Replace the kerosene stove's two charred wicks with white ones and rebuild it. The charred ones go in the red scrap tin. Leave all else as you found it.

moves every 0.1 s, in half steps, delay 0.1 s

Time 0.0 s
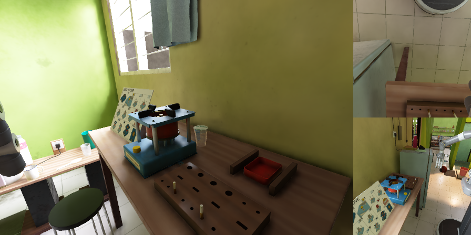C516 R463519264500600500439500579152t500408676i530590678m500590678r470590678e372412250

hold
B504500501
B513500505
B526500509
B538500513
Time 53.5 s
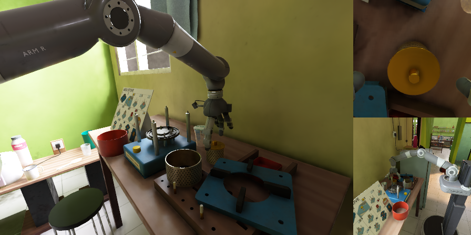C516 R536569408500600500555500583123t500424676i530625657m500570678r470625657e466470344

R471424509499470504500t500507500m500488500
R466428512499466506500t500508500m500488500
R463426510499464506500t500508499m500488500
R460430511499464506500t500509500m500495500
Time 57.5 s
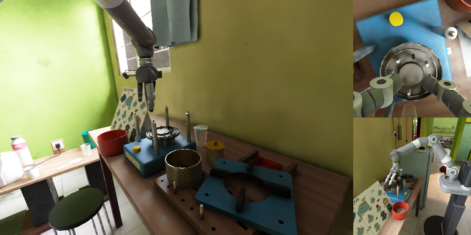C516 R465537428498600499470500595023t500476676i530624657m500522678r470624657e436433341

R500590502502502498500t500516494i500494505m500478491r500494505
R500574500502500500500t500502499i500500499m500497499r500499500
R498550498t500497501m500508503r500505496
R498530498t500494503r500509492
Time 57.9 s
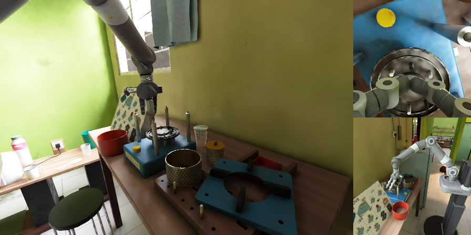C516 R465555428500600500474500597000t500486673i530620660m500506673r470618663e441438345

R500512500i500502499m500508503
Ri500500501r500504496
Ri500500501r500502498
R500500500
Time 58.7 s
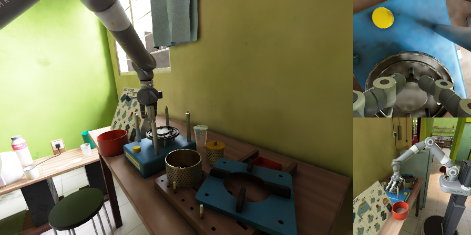C516 R465559428500600500474500596016t500479676i530624657m500518678r470623659e442440346

R502528500
R500522500i500501499
R500516500i500505496
R500508498i500505496
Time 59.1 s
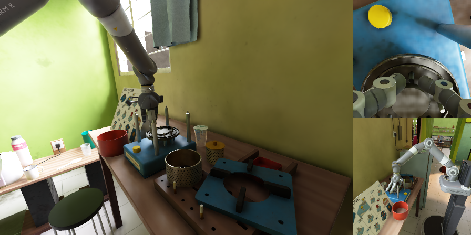C516 R465564428500600500474500597016t500479676i530621660m500518678r470623659e443442348

Ri500503497
hold
Rt500504500m500496500r500502498
Rt500505500m500495500
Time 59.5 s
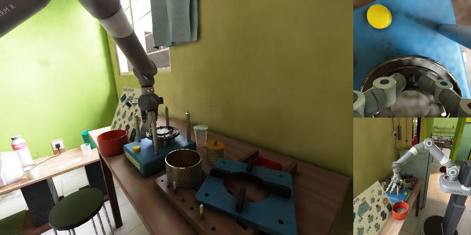C516 R465566428500600500474500596016t500479676i530623658m500518678r470623659e443443348

hold
Rt500505500m500495500
Rt500505500m500495500
Rt500499500m500495500
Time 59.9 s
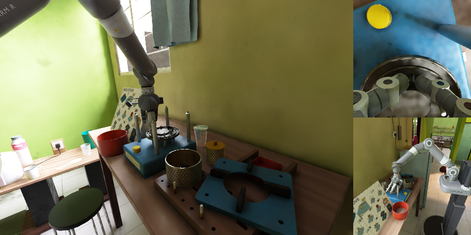C516 R465566428500600500474500596007t500483676i530622660m500514678r470622659e443443348

Rt500505498i500502498m500492497r500502498
Rt500516492i500499501m500476487r500499501
Rt500527486i500496504m500463476r500495504
Rt500528484i500493506m500460473r500492506
Rt500528485i500491507m500460474r500491507
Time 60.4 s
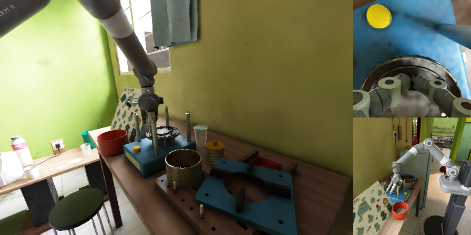C516 R465566428500600500474500596001t500486675i530620661m500510677r470620661e443443348

Ri500492506r500492506
Ri500494505r500492505
Rr500494504
Ri500497502r500495503
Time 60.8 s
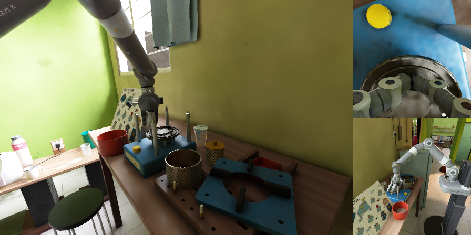C516 R465566428500600500474500596000t500487675i530611668m500510677r470610669e443443348

Rr500494503
hold
hold
R498496498r500495502
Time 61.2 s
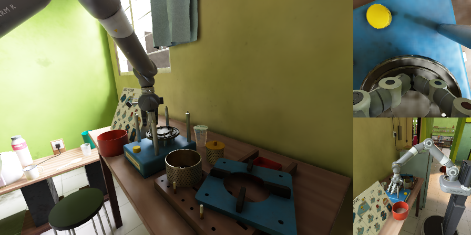C516 R465566428500600500474500596000t500487675i530606672m500510677r470602673e443443348

Rr500495503
Rr500494502
hold
hold
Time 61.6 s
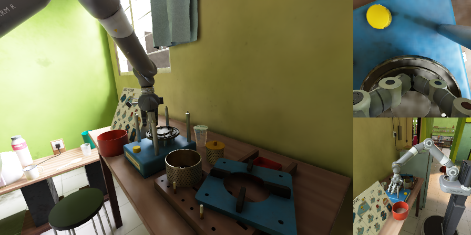C516 R465566428500600500474500596000t500487675i530606672m500510677r470598675e443443348

R500490500
R500484500
R500476498
R500470498
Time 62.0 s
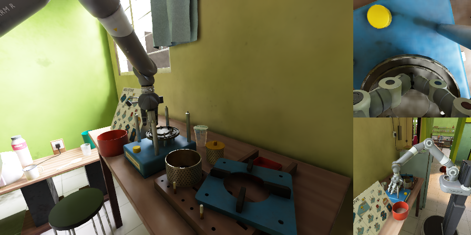C516 R465564428500600500474500596000t500487675i530606672m500510677r470594676e443442348

R500458498
R500452500
R500450498
R500452498
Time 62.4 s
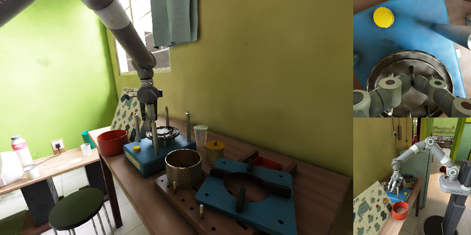C516 R465557428500600500474500596000t500487675i530606672m500510677r470594676e441439345

R500460500
R500474498
R500496500t500525487m500462476r500499501
Rt500520491i500500499m500469483r500497502
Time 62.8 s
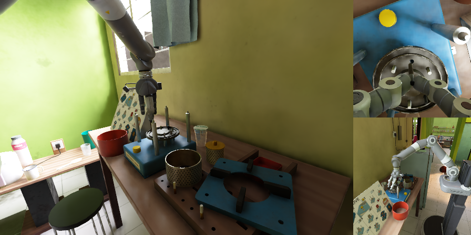C516 R465549428500600501474500596000t500487675i530606672m500510677r470594676e439436343

Rt500514493i500499501m500477488r500494503
Rt500512495i500501499m500481491r500497502
Rr500499500
Ri500504498r500503499
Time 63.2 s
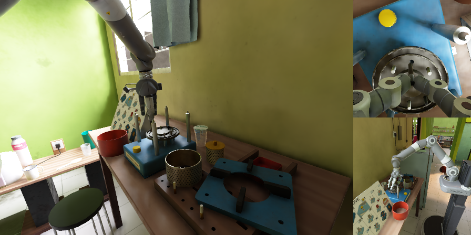C516 R465550428500600500474500596001t500487675i530603673m500511677r470590678e439436343

R502502500i500499500
hold
R500502500
Ri500496502r500501499
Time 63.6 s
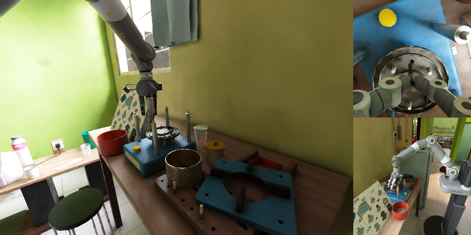C516 R465550428500600500474500596001t500486675i530603673m500511678r470594677e439436344

Ri500495502
hold
R502494500i500496502
R500484500i500496502
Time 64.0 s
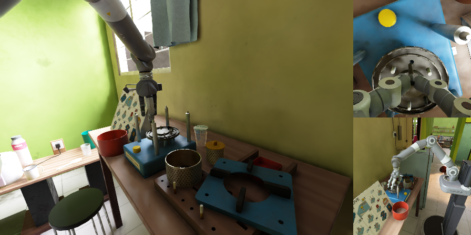C516 R465550428500600500474500596001t500486675i530599675m500511678r470594676e439436344

R500466498
R500444498
R505424495502498500500
R512408489503496497500
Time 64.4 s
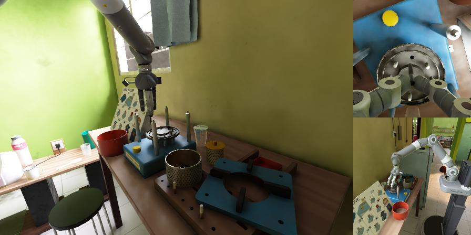C516 R465541428500600501473499596001t500486675i530595676m500511678r470594676e437434342

R522402481507494494500t500514494m500478489
R529402475508494492500t500516492m500474486
R546424469510492491500t500519491m500470483
R569456462510490490500t500521490m500468482
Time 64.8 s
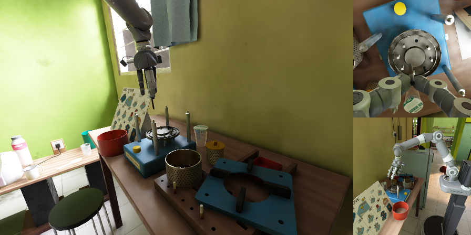C516 R471520423505600507469495595001t500487675i530595676m500511677r470594676e431425332

R587492457510492490500t500523488m500464478
R593522460510492491500t500525487m500461475e527504467
R592540462509492494500
R590544463508494492500
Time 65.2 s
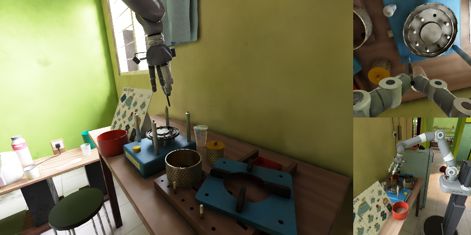C516 R490520415511598515462490592000t500487675i530595676m500511677r470594676e433423323

R588542461508494492500t500520490i500498501m500467481r500498501
R588542461508494492500m500468482r500499501
R590542463508494492500t500522489i500499500m500464478
R590542463508492492500t500520490m500468481
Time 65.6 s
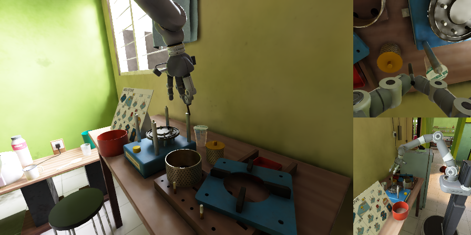C516 R510529406516596522457487589000t500487675i530594677m500511677r470594677e441427319

R590542461510492491500t500522489m500464478
R590542461510494491500t500525487m500460475r500501500
R590540461508494492500t500526486m500459473
R588542463508494492500
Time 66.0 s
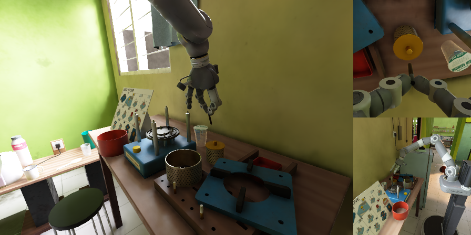C516 R530539398519594529451484586000t500487675i530594677m500511677r470594677e452433313

R588544463510494490500
R588546461512492489500r500500499
R586550462508494492500
R582554463
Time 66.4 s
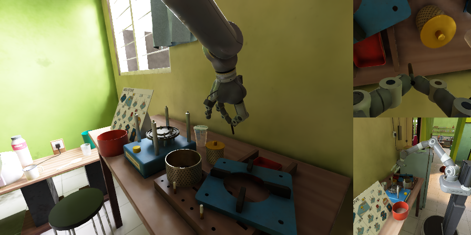C516 R550549390523590537445481581000t500488675i530594677m500511677r470594677e464444306

R578560466502498498500
R574566466
R567564468t500523488m500462476r500499501
R555556473t500526486m500459473
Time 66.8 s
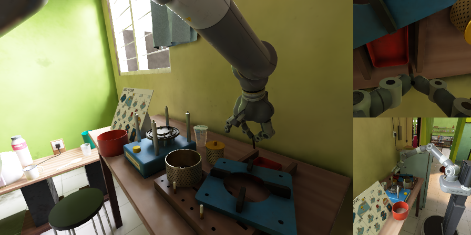C516 R567562382524590538444481580000t500488675i530594677m500511677r470595676e475460303

R541542482
R526526488
R513512493t500521489i500499500m500465478r500499500
R503504497t500516493i500495502m500472485r500495502
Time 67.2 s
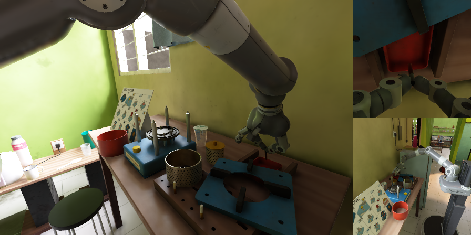C516 R575571378524589538444481580000t500488675i530594677m500511677r470594677e480471303

Rt500511496i500496502m500479490
Ri500499501m500480490r500499500
Ri500502499r500502499
hold
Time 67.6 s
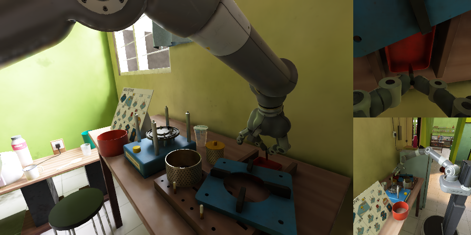C516 R575571378524589538444481581001t500486675i530591678m500511678r470590678e480472303

Rt500512495i500503499r500503499
R500498502
hold
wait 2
R498506502
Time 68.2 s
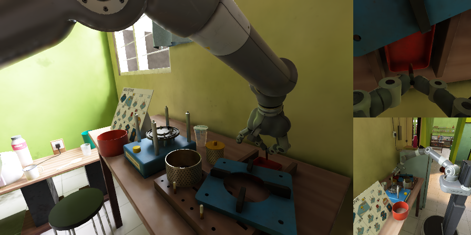C516 R575571378524589538444481581001t500486675i530594677m500511677r470593677e480472304

R497512505
R500524508
R502534510
R505538513
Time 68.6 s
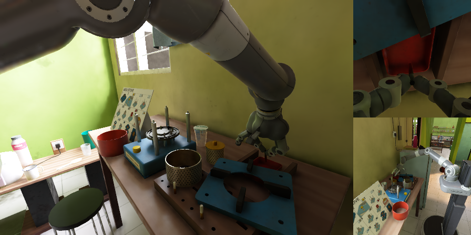C516 R575573379524589538444481581001t500486675i530594677m500511677r470593677e481473305

R509534512
R507526511
R504514507t500509496m500485493r500501500
R500506502t500503499m500495498
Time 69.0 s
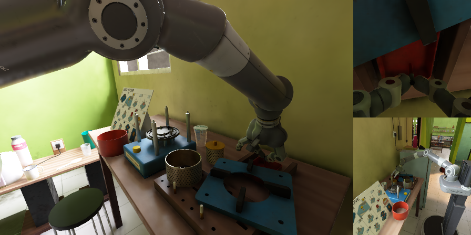C516 R576581382524589538444481581001t500486675i530594677m500511678r470593677e483480308

Rt500499500m500501500r500499500
Rt500498500m500502500r500499500
Rt500496500m500502500
R500500500t500496500m500503500
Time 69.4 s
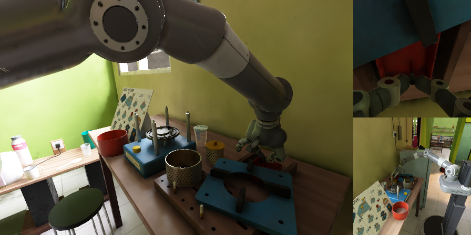C516 R577582382524589538444481581006t500485676i530594677m500514678r470593677e483481308

Rt500495500i500515492m500505500r500515493
Ri500519489m500504500r500517491
Ri500519489r500517491
Ri500516489r500516489
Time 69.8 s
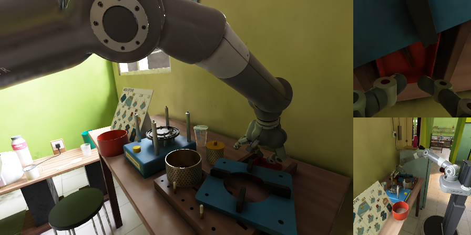C516 R577582382524589538444481581014t500480676i530608669m500518678r470606671e483481308

Ri500513490r500514489
Rr500510491
Ri500505495r500507494
hold
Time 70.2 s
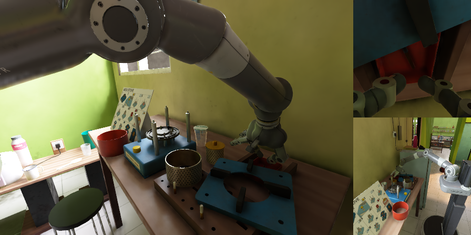C516 R577582382524589538444481581015t500479676i530623659m500518678r470621659e483481308

Ri500502499
R500498500
R497490497
R496478491
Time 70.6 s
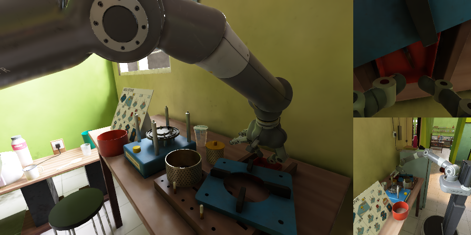C516 R576581382524589538444481581015t500479676i530625657m500518678r470624657e483481308

R493458479
R495442468
R498424457
R496420448
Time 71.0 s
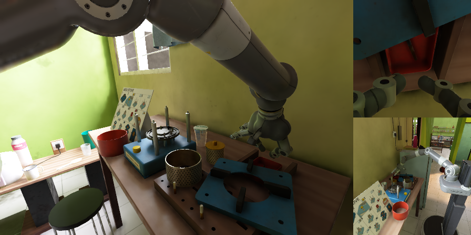C516 R576571376525589538444481581015t500479676i530625657m500518678r470624657e481473304

R470440449495492503500
R437468457489484505500e473444463
R412486467485480506500e468440468
R401496470483480506500
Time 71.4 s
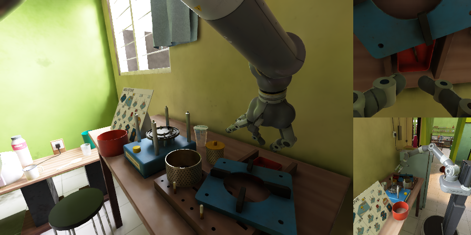C516 R569560367522591536440484578015t500479676i530625657m500518678r470624657e475460295

R398502468483480506500
R396502468485480506500
R397502470485480506500
R397502470483478506500
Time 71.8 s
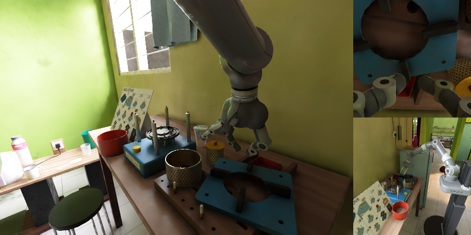C516 R544560359514595526428491568015t500479676i530625657m500518678r470624657e466446290

R395502471483478506500
R397502470483480508500
R396502468483480508500
R396502468485480506500
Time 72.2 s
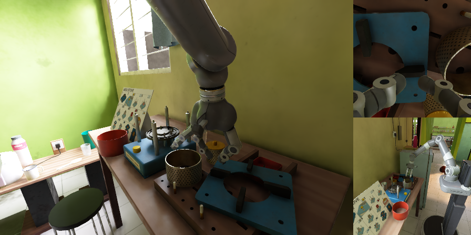C516 R521560352507598516418496557015t500479676i530625657m500518678r470624657e456435289

R397502470485480506500
R398502474483478506500
R409510486483480506500
R426522501487484505500
